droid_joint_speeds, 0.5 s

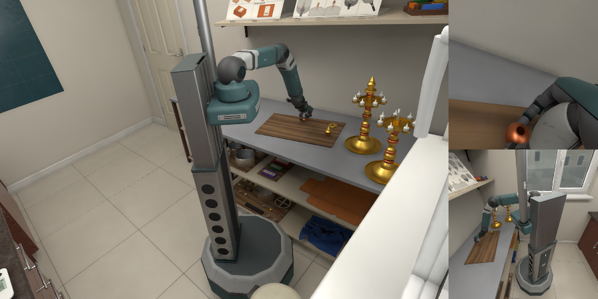R joints -57 88 68 -17 28, 387 568 26, -18 25 -95, 82 58 0, 14, tips 15 26 124, 15 67 125, 6 43 73. Torso joints 810. Base. Camera 244 -1036 865, -21 82 -53, 98 15 -15

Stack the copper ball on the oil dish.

[0.01, -0.22, 0.24, -0.02, -0.01, 1.00, 0.000, 0.002, 0.001, 0.000, 0.000, 0.000, 0.000, 0.000, -0.008, 0.000, 0.000, 0.000, 0.000]
